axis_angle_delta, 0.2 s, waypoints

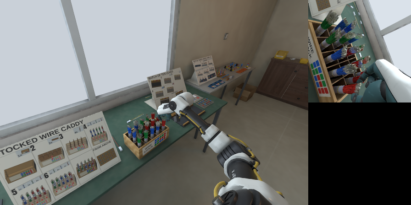R 509 -519 935, 17 -25 -95, 84 55 0, 11, tips 15 28 124, 16 63 125, 7 44 73, -10 40 65, -21 39 59. Base. Head -40 32. Camera 77 -64 1470, 63 -55 -55, -64 -76 2

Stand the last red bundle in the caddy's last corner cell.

position: 0.0 0.0 0.0; gripper: 0.0; thumb: 0.1 1.9 -0.6; index: 0.2 -1.6 -0.6; middle: 0.0 0.0 -0.3; ring: 0.0 0.0 -0.3; little: 0.1 0.0 -0.2
base: 0.0 0.0 0.0
head: 0.1 0.0
